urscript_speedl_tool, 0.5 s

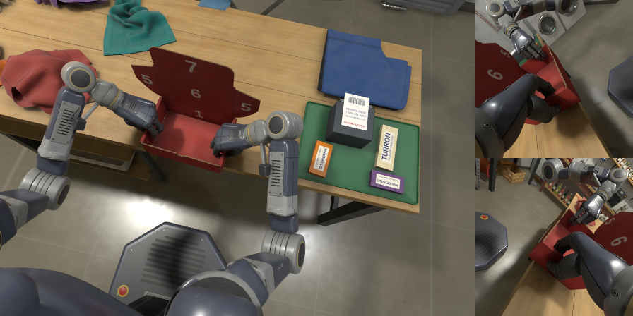R 1 781 281, -10 99 1, -99 -10 11, 3, tips 18 39 123, 24 59 125, 6 56 123, -10 43 56, -22 42 51. L -223 779 345, 9 100 -3, -96 9 26, 5, tips 16 -38 122, 23 -58 124, 6 -59 124, -10 -44 56, -22 -42 50. Base. Camera 1610, 4 95 32, 100 -5 0

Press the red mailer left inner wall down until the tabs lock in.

speedl(in_tool([-0.088, -0.013, 0.003, 0.00, 0.01, -0.10]), a=5) # right
rq_move(255) # right
set_thumb([0.000, 0.000, 0.000]) # right
set_index([0.000, 0.000, 0.000]) # right
set_middle([0.000, 0.000, 0.000]) # right
set_ring([0.000, 0.000, 0.000]) # right
set_little([0.000, 0.000, 0.000]) # right
speedl(in_tool([-0.068, 0.001, 0.000, 0.00, 0.00, -0.07]), a=5) # left
rq_move(255) # left
set_thumb([0.000, 0.000, 0.000]) # left
set_index([0.000, 0.000, 0.000]) # left
set_middle([0.000, 0.000, 0.000]) # left
set_ring([0.000, 0.000, 0.000]) # left
set_little([0.000, 0.000, 0.000]) # left
set_base([0.000, 0.000, 0.000])
